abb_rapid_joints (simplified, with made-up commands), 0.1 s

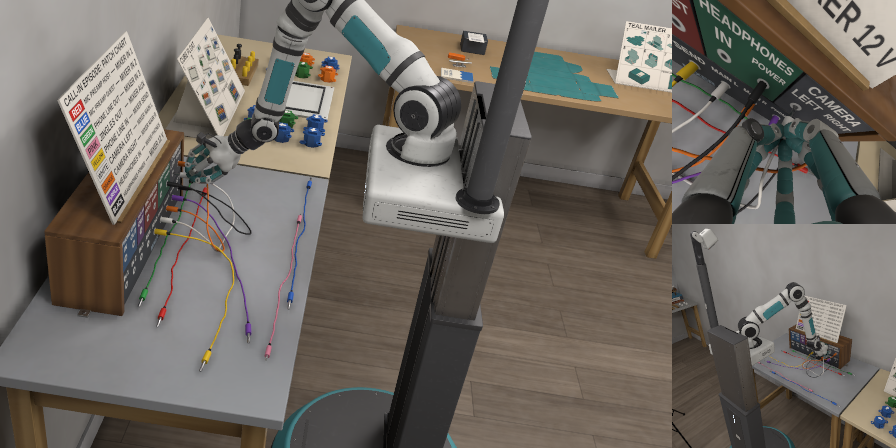R joints 29 53 115 -37 -36 118, 616 -208 145, 72 0 -69, -21 -95 -22, 6, tips 0 -10 145, 10 -3 145, 6 8 145, -6 11 146, -12 -5 146. Torso joints 908. Camera 221 1493 1169, 0 -84 -55, -99 -8 13
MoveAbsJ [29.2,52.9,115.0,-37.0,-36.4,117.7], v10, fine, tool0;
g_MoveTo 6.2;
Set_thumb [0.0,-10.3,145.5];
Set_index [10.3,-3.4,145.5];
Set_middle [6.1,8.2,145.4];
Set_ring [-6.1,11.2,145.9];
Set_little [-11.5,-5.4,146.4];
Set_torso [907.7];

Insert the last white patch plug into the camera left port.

MoveAbsJ [28.7,52.8,114.2,-37.2,-35.4,118.9], v40, fine, tool0;
g_MoveTo 0.0;
Set_thumb [0.0,-6.7,143.5];
Set_index [4.6,-1.8,142.4];
Set_middle [2.8,3.7,142.5];
Set_ring [-2.6,3.7,141.8];
Set_little [-4.1,-1.4,142.3];
